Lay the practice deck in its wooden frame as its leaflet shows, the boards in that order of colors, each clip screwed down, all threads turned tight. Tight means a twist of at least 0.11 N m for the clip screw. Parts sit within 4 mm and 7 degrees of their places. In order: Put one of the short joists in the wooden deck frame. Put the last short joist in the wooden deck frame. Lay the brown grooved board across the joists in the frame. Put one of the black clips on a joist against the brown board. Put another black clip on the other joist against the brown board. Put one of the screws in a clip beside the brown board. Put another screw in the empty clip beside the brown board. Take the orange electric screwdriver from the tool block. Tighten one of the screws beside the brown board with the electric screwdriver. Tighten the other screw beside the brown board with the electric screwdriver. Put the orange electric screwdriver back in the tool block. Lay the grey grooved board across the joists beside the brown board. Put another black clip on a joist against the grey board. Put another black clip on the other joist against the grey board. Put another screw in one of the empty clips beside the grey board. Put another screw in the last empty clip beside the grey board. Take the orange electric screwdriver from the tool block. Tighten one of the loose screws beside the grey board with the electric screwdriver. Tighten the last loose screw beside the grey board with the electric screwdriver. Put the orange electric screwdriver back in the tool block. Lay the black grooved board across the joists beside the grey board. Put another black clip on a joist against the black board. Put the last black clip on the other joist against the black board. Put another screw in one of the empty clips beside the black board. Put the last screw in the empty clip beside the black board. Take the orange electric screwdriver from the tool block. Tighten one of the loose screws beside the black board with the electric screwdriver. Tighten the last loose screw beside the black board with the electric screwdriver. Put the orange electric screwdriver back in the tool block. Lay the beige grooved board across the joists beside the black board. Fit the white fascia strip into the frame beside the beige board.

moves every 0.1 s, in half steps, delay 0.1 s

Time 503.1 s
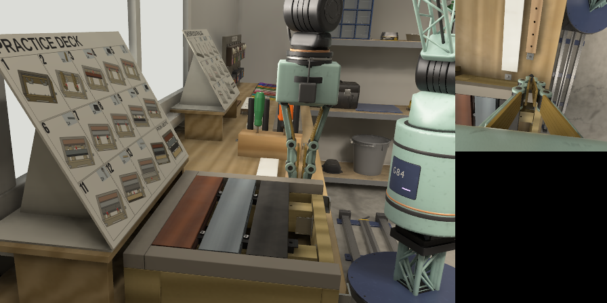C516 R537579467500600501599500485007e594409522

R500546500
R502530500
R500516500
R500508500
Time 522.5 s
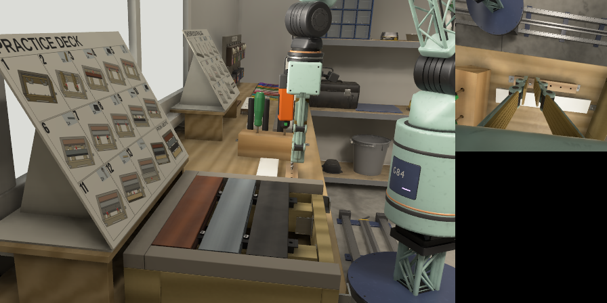C516 R546579526500600500485500401017e597392555

R498518501
R498524501
R500520500
R500516500
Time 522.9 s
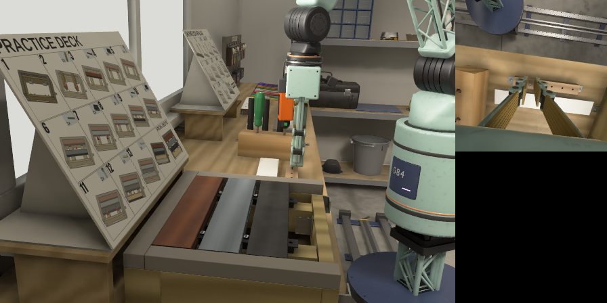C516 R545583526500600500485500401017e594395554

R500510500
R500504500
hold
R500500500500500500483
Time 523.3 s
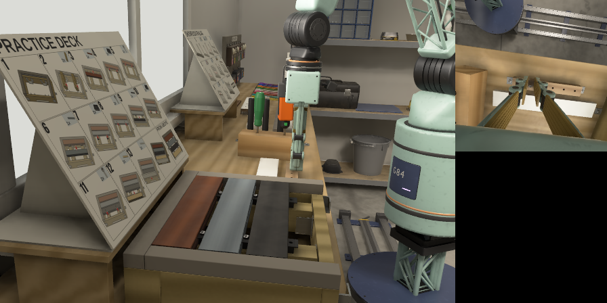C516 R545585526500600500485500401017e593396553

hold
hold
hold
hold
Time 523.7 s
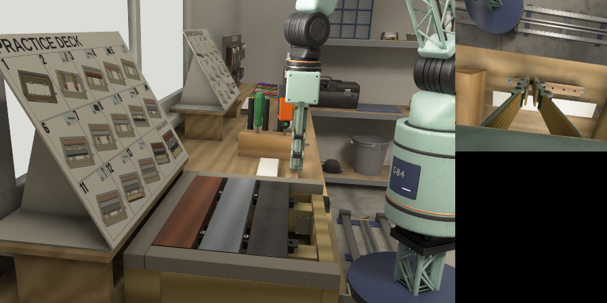C516 R546585526500600500485500401008e593396553

hold
R500490500
R500480500
R502464500
R500454498
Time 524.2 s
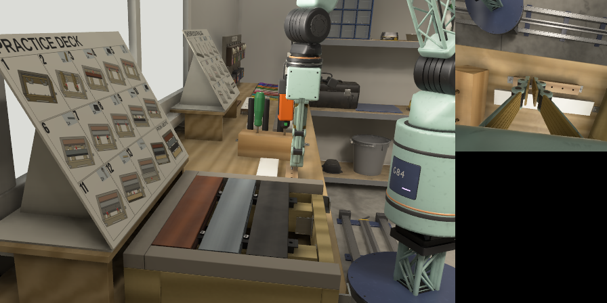C516 R546579526500600500485500401008e596393555

R498440481
R492436461
R490438438
R487448421
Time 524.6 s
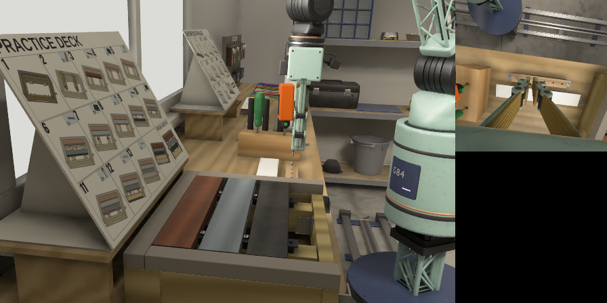C516 R544566516500600501484500401008e604388556

R485468406
R485484398
R483494394
R484496392
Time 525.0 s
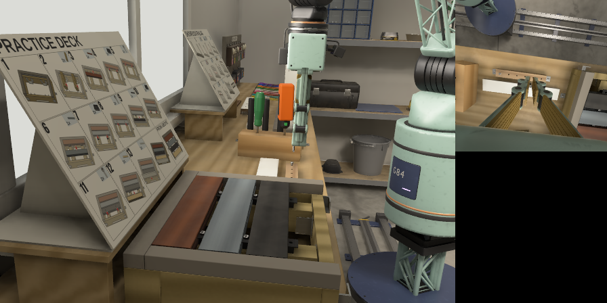C516 R540561494500600502484502401008e605392546

R482498391
R482500389
R484500392
R484498392
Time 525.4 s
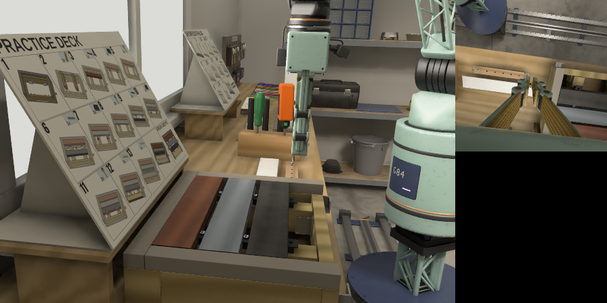C516 R537561471501600502484502401008e602399533

R484498392
R482500389
R482500391
R482500391
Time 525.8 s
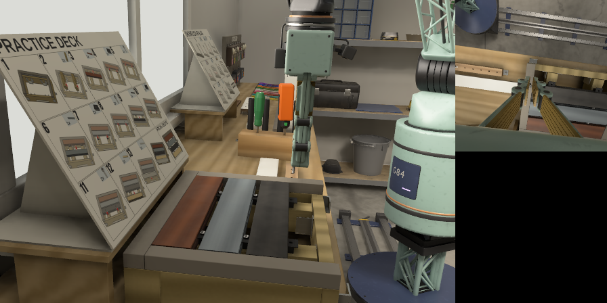C516 R533560450501600502484502401008e599408520

R484498392
R484500390
R484500392
R482500391
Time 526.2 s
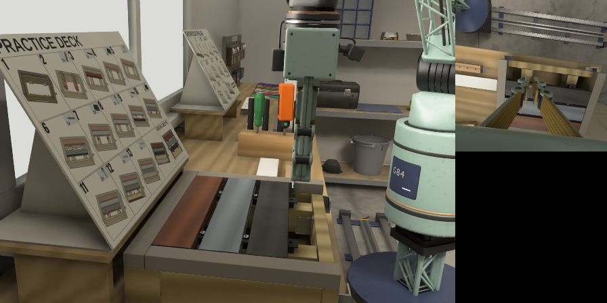C516 R530559427501600502484502401008e596420506

R482500391
R483500394
R484504402
R487510415
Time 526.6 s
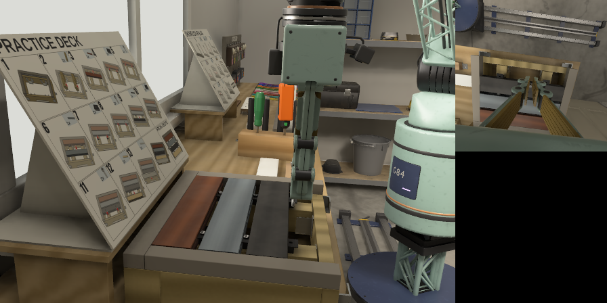C516 R526558405501600502485502401008e592436493

R492518439
R494522466
R495520485
R499518496
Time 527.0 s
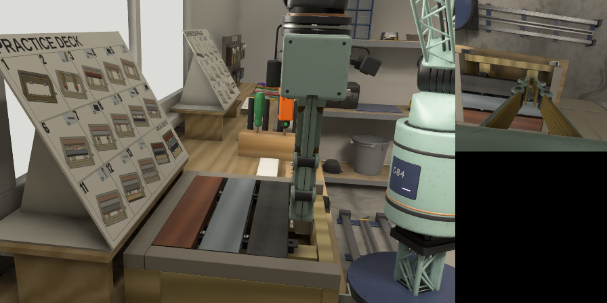C516 R525562396500600501485501401008e591444487

hold
hold
hold
hold
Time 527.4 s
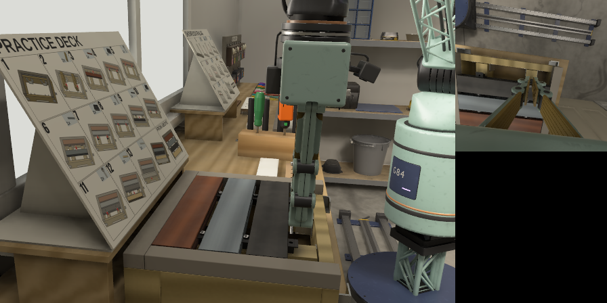C516 R525563396500600500485500401008e591444487

R500504500
R500506500
R500512500
R500514498
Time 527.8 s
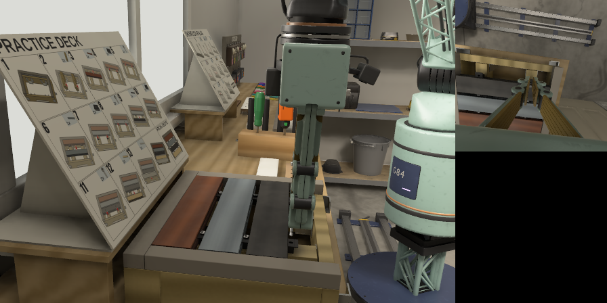C516 R525564396500600500485500401008e591444487

R500514498
R500510500
R500508502
hold
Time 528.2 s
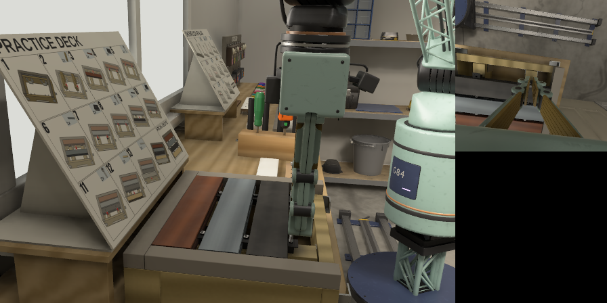C516 R525567396500600500485500401008e590445486

R500502500
hold
hold
R500502500
R500504500
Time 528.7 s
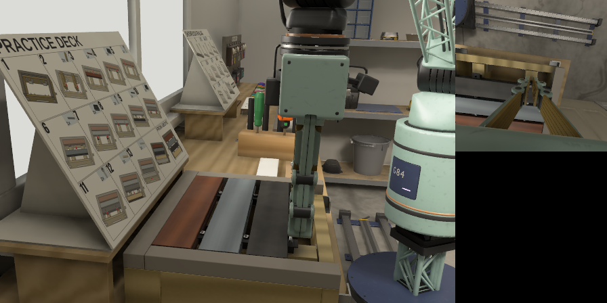C516 R525567396500600500485500401008e590445486

R500508500
R500510500
R500510500
R500506500500500500510
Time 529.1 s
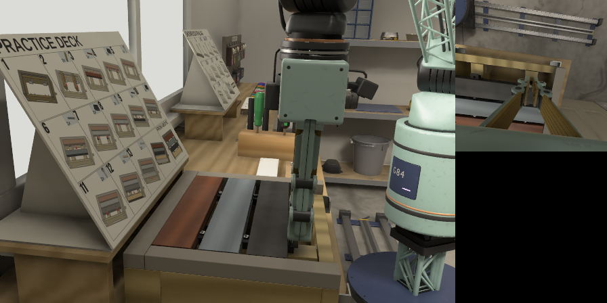C516 R525569396500600500485500401008e590446486

R500502500500500500509
R500502500
hold
hold
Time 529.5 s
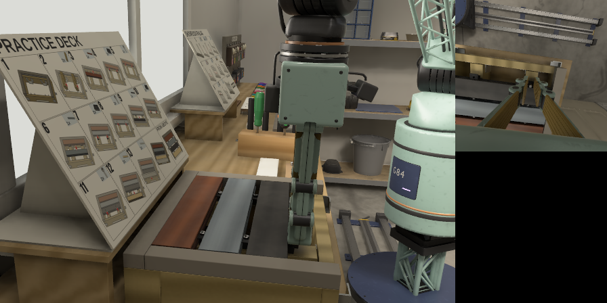C516 R525570396500600500485500401017e590446486

hold
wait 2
R500478500
R501460506
R505456532
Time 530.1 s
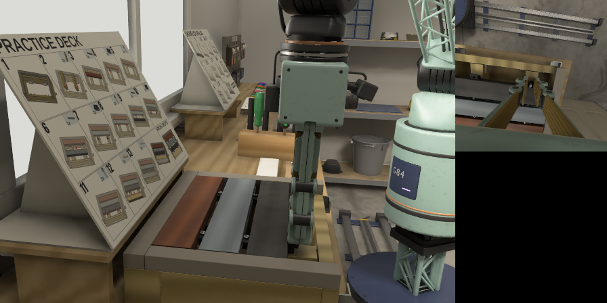C516 R525567396500600500485500401017e591444487

R509474560
R514486583
R515498596
R517504603
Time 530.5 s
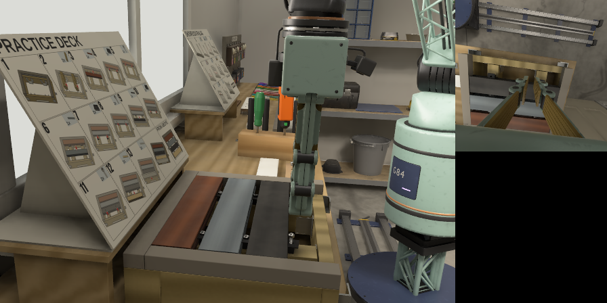C516 R527562410500600499485499401017e594429498

R515504602
R515502604
R515504602
R517504603
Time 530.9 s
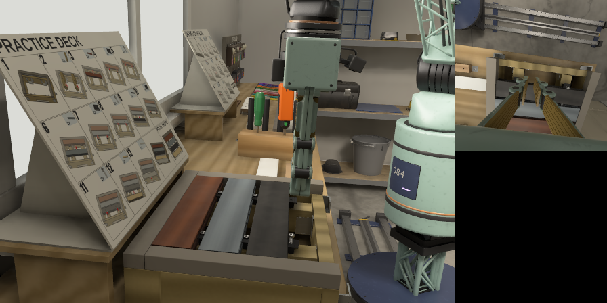C516 R531563435499600498485498401017e597415512

R515504602
R515504604
R515504602
R515506602
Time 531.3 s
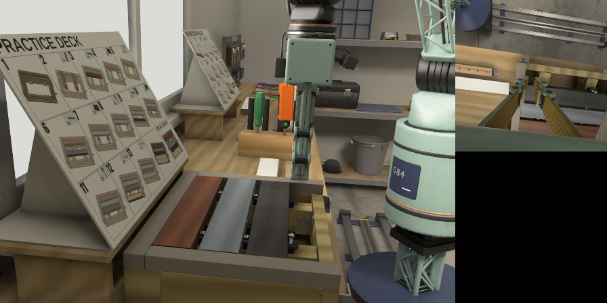C516 R535564458499600498485498401017e599405524

R515504602
R515506604
R515504602
R515506602
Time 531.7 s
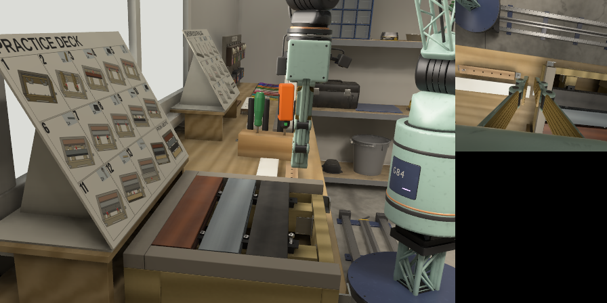C516 R538566478500600498485498401017e601397537

R515504602
R515504602
R515506602
R515506602
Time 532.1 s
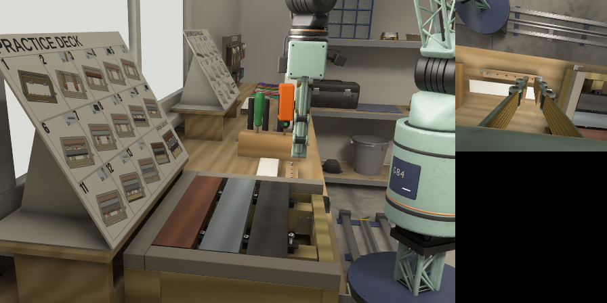C516 R542567503500600498485498401017e603391549

R515506602
R514506600
R512512597
R511528585
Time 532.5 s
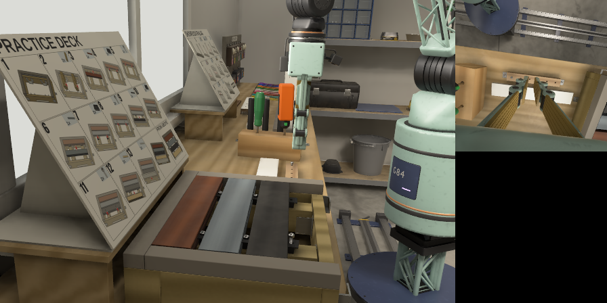C516 R545568522500600498485498401017e604387560

R509544566
R503546533
R500536510
R500522500
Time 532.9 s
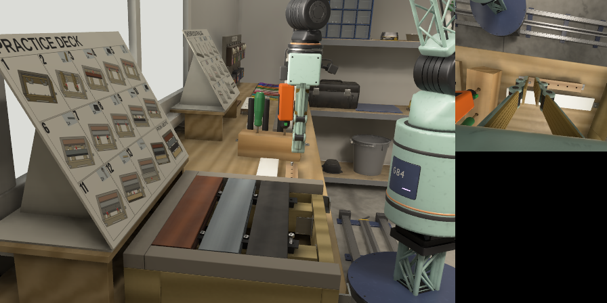C516 R547577534500600499485499401017e598390561

R500514500
R500506500
hold
hold
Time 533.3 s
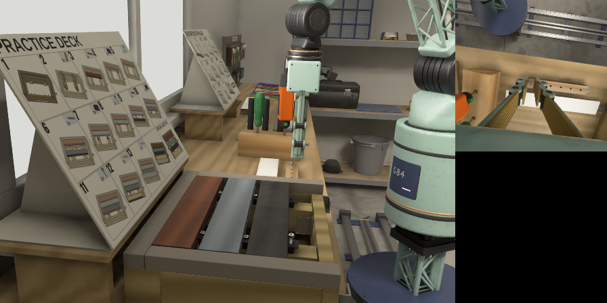C516 R547579534500600500485500401017e597391560

hold
R498508500
R498516501
R498522501
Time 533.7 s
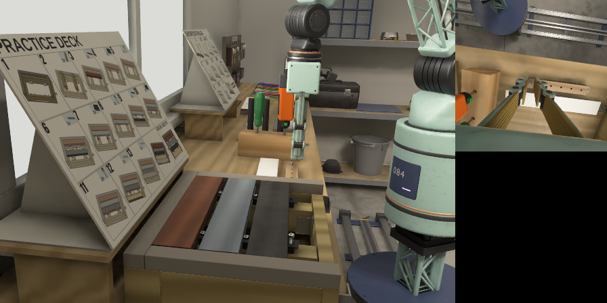C516 R547581534500600500485500401017e595392559

R500522500
R500516500
R500508500
R500504500
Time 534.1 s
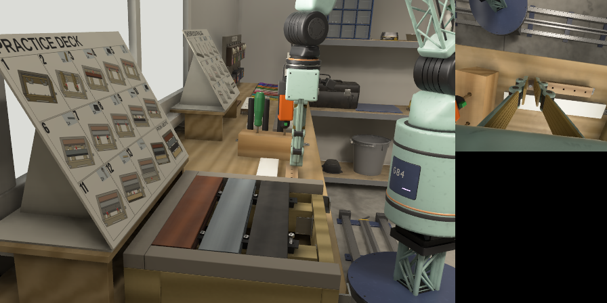C516 R547585534500600500485500401017e593394558

hold
hold
R500500500500500502483
R500500500
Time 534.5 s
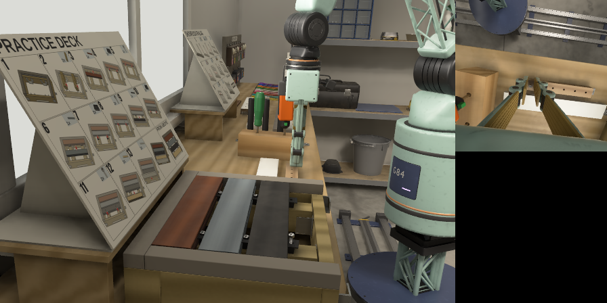C516 R547585534500600500485500401017e592394558

hold
hold
hold
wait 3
R500490500
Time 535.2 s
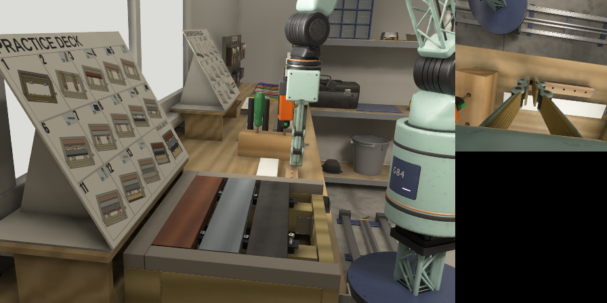C516 R547585534499600500485500401008e593394558

R500480500
R500464500
R499452498
R498440481500500498500
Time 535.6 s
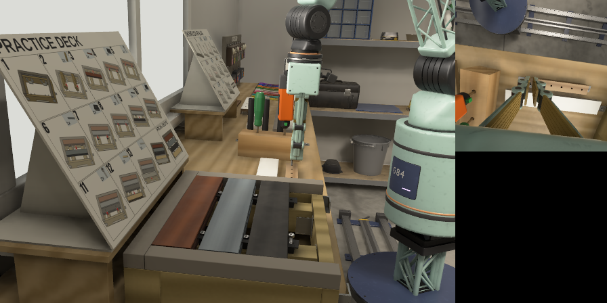C516 R547578534499600500485500401008e598390561

R495438460
R491446434
R487460415
R484476400
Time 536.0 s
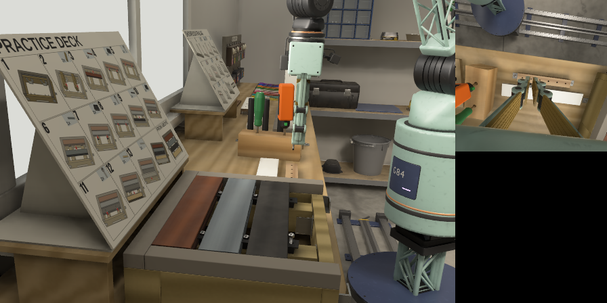C516 R545566521500600501484501401008e606387558

R483488394
R482494391
R482494391
R482494391
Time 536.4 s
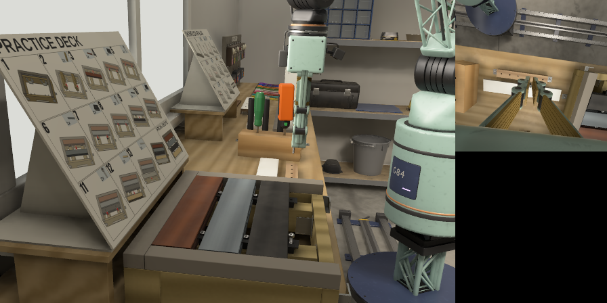C516 R541563498500600502485502401008e604392546

R484494392
R482494391
R482494389
R482494389
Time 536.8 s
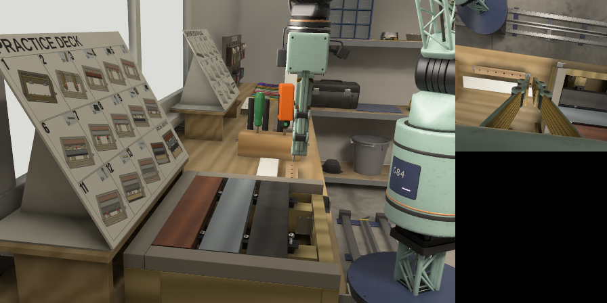C516 R537561472500600502485502401008e602398534

R482494391
R482494391
R482496391
R486500400
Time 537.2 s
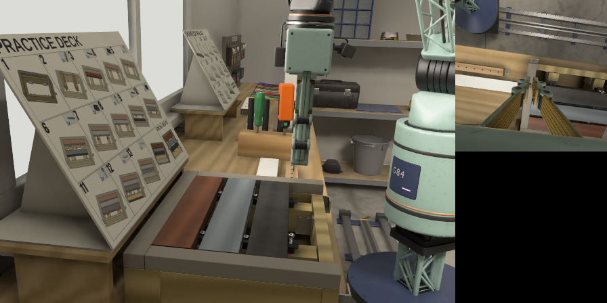C516 R533559451501600502485502401008e599407521

R486504417
R489512440
R494520466
R497522485
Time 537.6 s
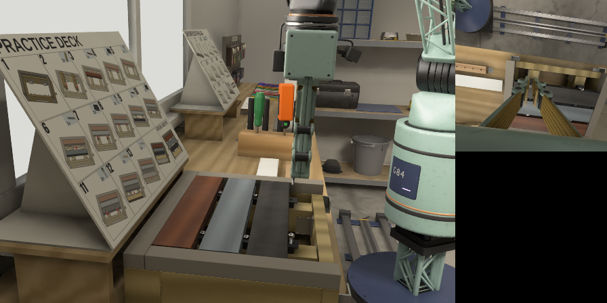C516 R531561438500600501485501401008e597414513

R499518496
R500510500
hold
hold
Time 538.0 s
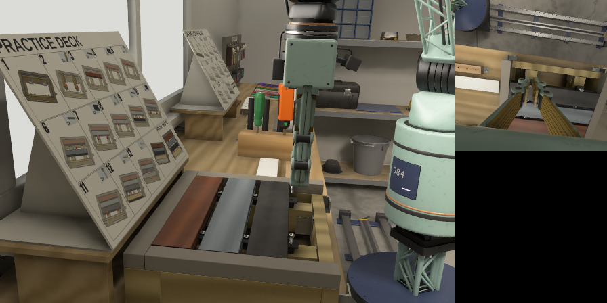C516 R531563438500600500485500401008e596415512

hold
R500504500
R500506500
R500510500
R500512500
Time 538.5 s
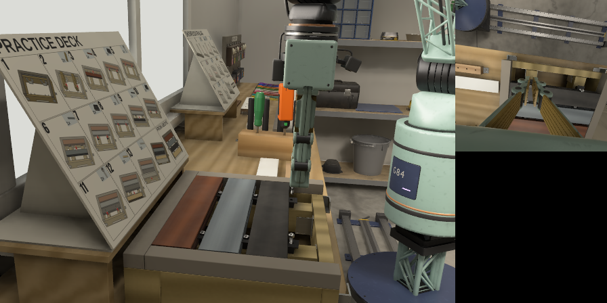C516 R531564438500600500485500401008e596415512

R498512500
R500510500
R500508500
hold
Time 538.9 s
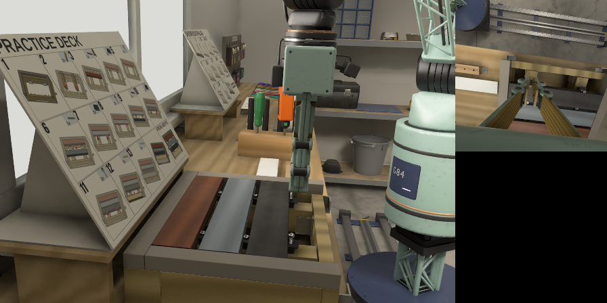C516 R531567438500600500485500401008e595416511

R500502500
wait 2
R500502500
R500504500
R500508500
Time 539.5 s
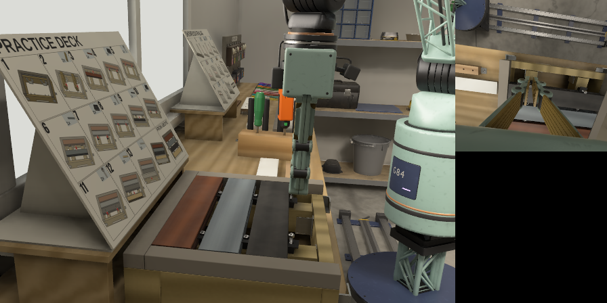C516 R531568438500600500485500401008e595416511

R500510502
R500510502
R500506500500500500510
R500504500500500500509
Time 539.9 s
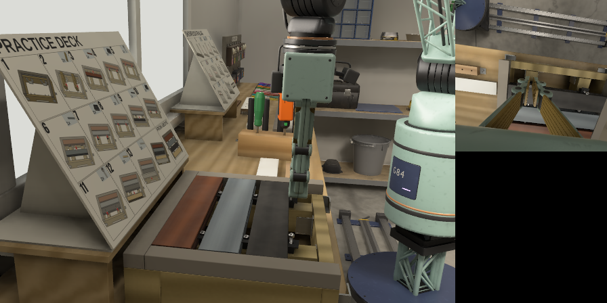C516 R531569438500600500485500401008e595417511

hold
R500498500
hold
hold
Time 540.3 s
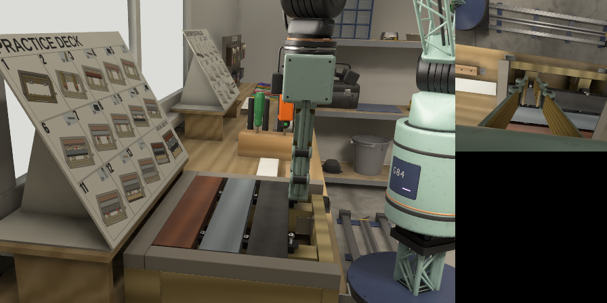C516 R531569438500600500485500401017e595417511

R500474502
R502450511
R504444544
R507458577
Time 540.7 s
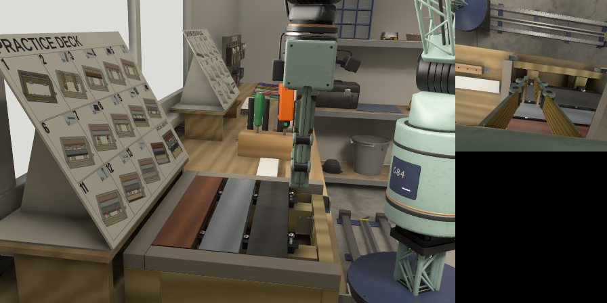C516 R532561442500600500485500401017e598412515

R508466598500502500500
R512470601500502498537
R509472603502502499500
R509472603
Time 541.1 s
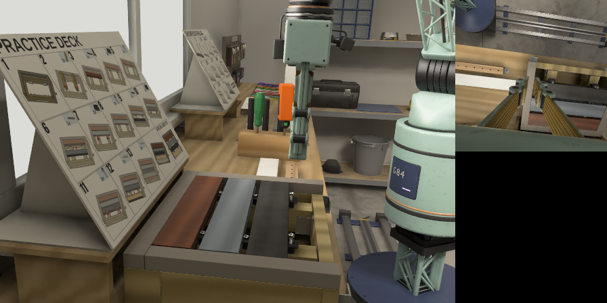C516 R534554466499600498483498401022e602400531

R509470603504502499500
R509472603
R509472603505502497500
R509472603505504497500
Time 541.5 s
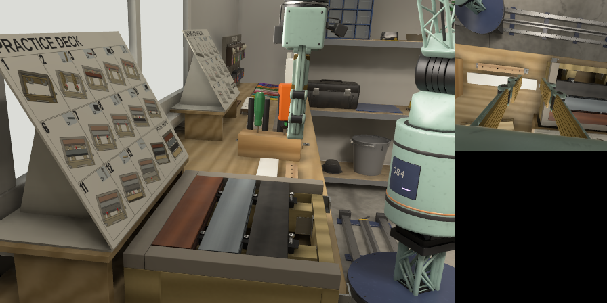C516 R536548488499600498482498402054e608390546

R509472603
R511472603504502499500
R509472603
R507472602504502499500
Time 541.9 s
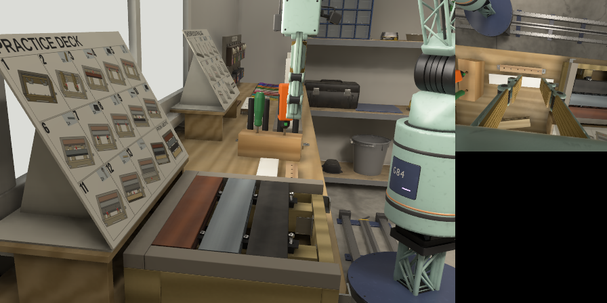C516 R538542511499600498480498402054e614383560

R507472602
R510472601504502499500
R509472603
R509472603
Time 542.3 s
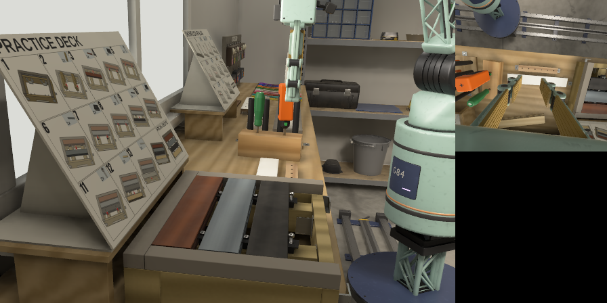C516 R540536530499600498479498402054e622377574

R509472603504502499500
R509472603
R509472603507502497500
R508472600507502497500
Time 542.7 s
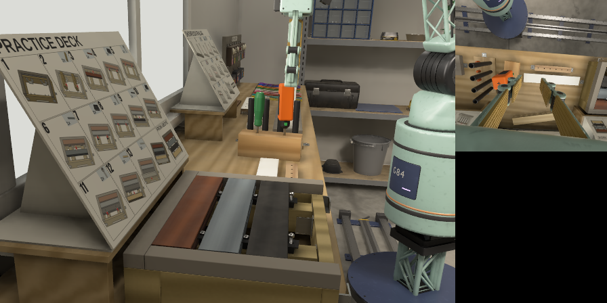C516 R543530552499600498478498402054e631373585

R506478590506502499500
R507486577
R506502555504502499500
R501512531
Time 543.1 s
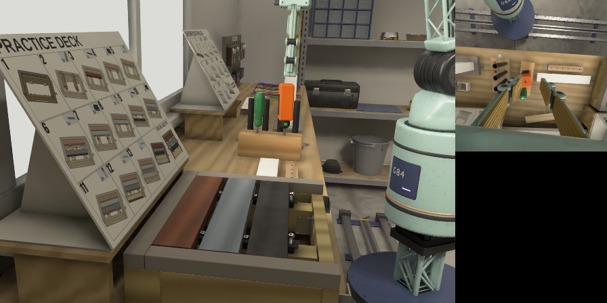C516 R544527569499600498477498403054e636371591

R499516512
R499514504
hold
hold
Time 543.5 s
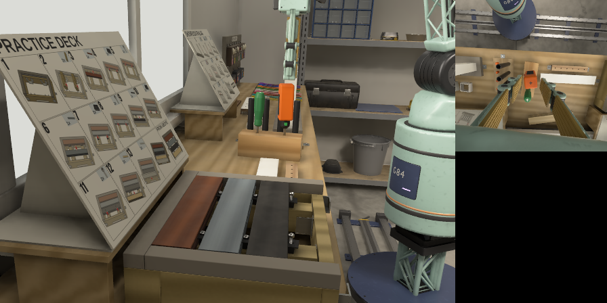C516 R544530570500600499477499403054e635372591

R500500500
hold
hold
R500502500500494500500
R498506500500488500500
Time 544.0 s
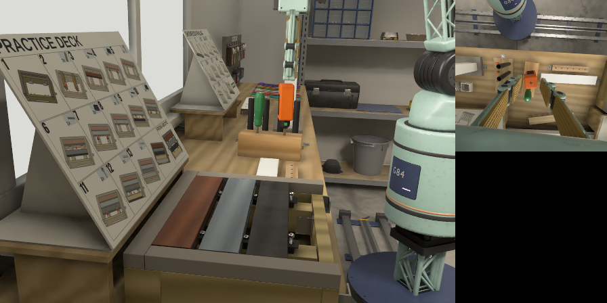C516 R544530570500600500478500402054e634372591

R498510501500480500500
R498514501500474500500
R498528501500476500500
R498546501500482500500
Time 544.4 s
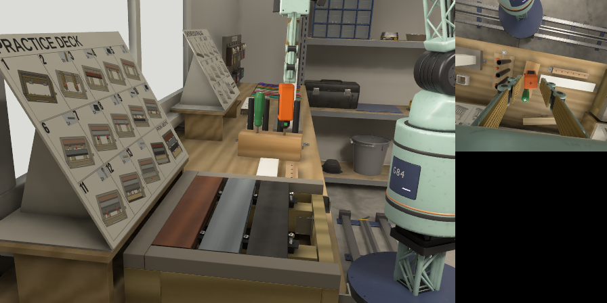C516 R544534571500600500495500400054e631373590

R498564501
R500574500
R500570500
R500558500
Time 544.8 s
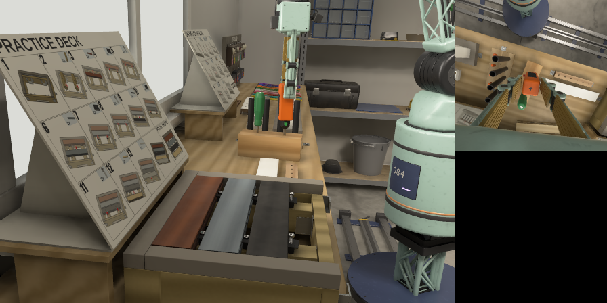C516 R543549571501600500499500400054e620376588

R500540500
R500524500
R502510500
hold
